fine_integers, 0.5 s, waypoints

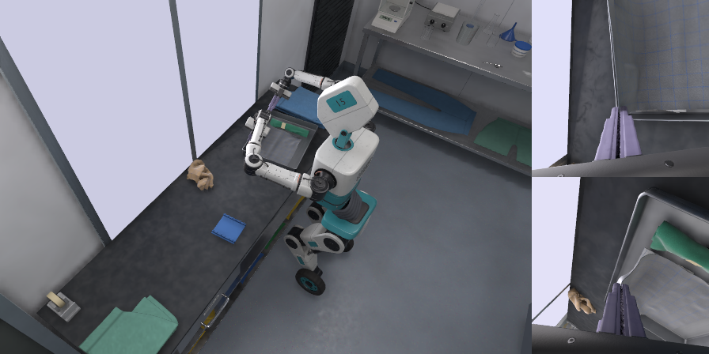R 628 -211 135, 8 66 -75, -87 -31 -37, 2. L 580 33 127, 37 -9 -93, -91 -26 -33, 2. Base. Camera -290 1231 1639, 33 -53 -78, -81 -58 6
62764,-21119,13535,-20915,12798,3886,191,57991,3284,12738,-23123,18105,-5271,195,0,0,0

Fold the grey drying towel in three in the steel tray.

61887,-21251,13011,-21769,11566,3406,108,57048,3143,12072,-22714,17857,-5263,244,-5,0,0
